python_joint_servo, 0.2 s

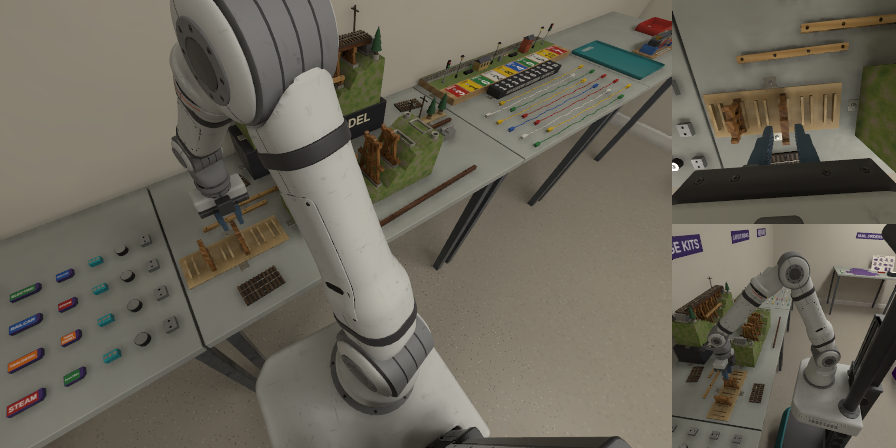R joints -19 21 117 1 42 13, 488 151 108, -1 1 -100, 10 -99 -1, 28. Torso joints 503. Base. Head -27 53. Camera -10 117 676, 53 -27 -80, -45 -89 0
arm.servo_j([-0.335, 0.371, 2.043, 0.010, 0.731, 0.224])
arm.gripper.move(0.028)
torso.move(0.503)
base.move(0.000, 0.000, 0.000)
head.move(-0.471, 0.931)

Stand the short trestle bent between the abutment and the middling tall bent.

arm.servo_j([-0.341, 0.410, 2.061, -0.009, 0.675, 0.245])
